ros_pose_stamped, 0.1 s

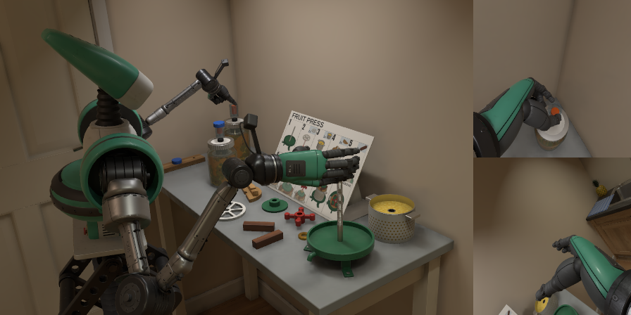R 469 -426 411, 80 58 -15, 59 -81 7, 96, tips 15 -12 123, 21 106 124, 4 106 125, -13 107 122, -28 104 102. L 554 641 260, 65 7 -75, 10 -100 0, 16, tips 15 -25 125, 15 -69 126, 6 -44 74, -10 -41 66, -21 -40 59. Base. Camera 2 -1362 820, 25 90 -36, 95 -30 -8
right_pose: {position: {x: 0.4686, y: -0.4257, z: 0.4114}, orientation: {x: -0.714, y: -0.256, z: -0.627, w: 0.179}}
right_gripper: {position: 0.0960}
right_thumb: {thumb_x: 0.0149, thumb_y: -0.0120, thumb_z: 0.1231}
right_index: {index_x: 0.0211, index_y: 0.1057, index_z: 0.1242}
right_middle: {middle_x: 0.0040, middle_y: 0.1063, middle_z: 0.1253}
right_ring: {ring_x: -0.0125, ring_y: 0.1067, ring_z: 0.1216}
right_little: {little_x: -0.0281, little_y: 0.1044, little_z: 0.1022}
left_pose: {position: {x: 0.5538, y: 0.6410, z: 0.2601}, orientation: {x: -0.935, y: -0.046, z: -0.350, w: 0.019}}
left_gripper: {position: 0.0164}
left_thumb: {thumb_x: 0.0149, thumb_y: -0.0249, thumb_z: 0.1248}
left_index: {index_x: 0.0148, index_y: -0.0691, index_z: 0.1256}
left_middle: {middle_x: 0.0059, middle_y: -0.0435, middle_z: 0.0738}
left_ring: {ring_x: -0.0096, ring_y: -0.0406, ring_z: 0.0655}
left_little: {little_x: -0.0214, little_y: -0.0396, little_z: 0.0591}
base: {forward: 0.0000, left: 0.0000, turn_left: 0.000}

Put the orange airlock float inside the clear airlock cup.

right_pose: {position: {x: 0.4683, y: -0.4259, z: 0.4114}, orientation: {x: -0.714, y: -0.256, z: -0.627, w: 0.179}}
left_pose: {position: {x: 0.5464, y: 0.6387, z: 0.2763}, orientation: {x: -0.939, y: -0.043, z: -0.340, w: 0.018}}
left_gripper: {position: 0.0194}
left_thumb: {thumb_x: 0.0149, thumb_y: -0.0208, thumb_z: 0.1248}
left_index: {index_x: 0.0148, index_y: -0.0726, index_z: 0.1256}
left_middle: {middle_x: 0.0058, middle_y: -0.0438, middle_z: 0.0741}
left_ring: {ring_x: -0.0097, ring_y: -0.0405, ring_z: 0.0654}
left_little: {little_x: -0.0209, little_y: -0.0392, little_z: 0.0600}
base: {forward: 0.0000, left: 0.0001, turn_left: 0.000}
